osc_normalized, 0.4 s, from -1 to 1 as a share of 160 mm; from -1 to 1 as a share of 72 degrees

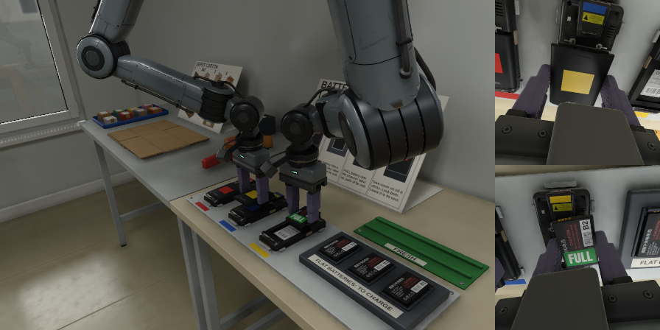R 201 30 57, 0 0 -100, 30 -95 0, 45. L 147 175 57, 0 0 -100, 18 -98 0, 66. Base. Camera -183 -577 489, 36 85 -40, 90 -42 -8

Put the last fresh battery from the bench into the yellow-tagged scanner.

[-0.126, 0.073, -0.029, -0.002, 0.002, -0.082, 0.25, 0.000, 0.000, 0.000, 0.000, 0.000, 0.000, -0.20, 0.000, 0.000, 0.000]
